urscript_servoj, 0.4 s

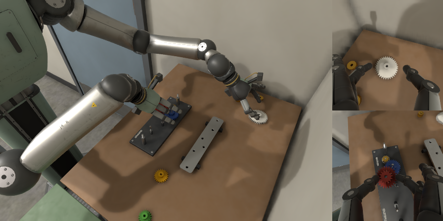R joints 60 -8 -66 82 -72 -33 167, 444 286 940, 9 57 -82, 99 -16 0, 36, tips 0 -28 144, 23 78 145, 0 25 146, -23 77 145. L joints 31 42 -12 75 -39 -44 152, 746 499 905, 71 16 -69, 22 -98 0, 70, tips 0 45 145, 23 -101 131, 0 -43 146, -23 -103 129. Torso joints 747. Base. Camera 783 -139 1527, -39 53 -75, 83 55 -5
servoj([1.0396, -0.1435, -1.1532, 1.4373, -1.2619, -0.5679, 2.9093]) # right
rq_move(183) # right
set_thumb([0.000, -0.028, 0.144]) # right
set_index([0.023, 0.078, 0.145]) # right
set_middle([0.000, 0.025, 0.146]) # right
set_ring([-0.023, 0.077, 0.145]) # right
servoj([0.5378, 0.7331, -0.2016, 1.3044, -0.6825, -0.7616, 2.6587]) # left
rq_move(113) # left
set_thumb([0.000, 0.045, 0.145]) # left
set_index([0.023, -0.101, 0.131]) # left
set_middle([0.000, -0.043, 0.146]) # left
set_ring([-0.023, -0.103, 0.129]) # left
set_torso([0.747])
set_base([0.000, 0.000, 0.0000])

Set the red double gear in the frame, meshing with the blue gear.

servoj([1.0263, -0.1427, -1.1637, 1.4225, -1.2423, -0.5770, 2.8997]) # right
rq_move(213) # right
set_thumb([0.000, -0.024, 0.143]) # right
set_index([0.023, 0.077, 0.145]) # right
set_middle([0.000, 0.018, 0.144]) # right
rq_move(111) # left
set_index([0.023, -0.103, 0.129]) # left
set_base([0.000, 0.000, -0.0001])
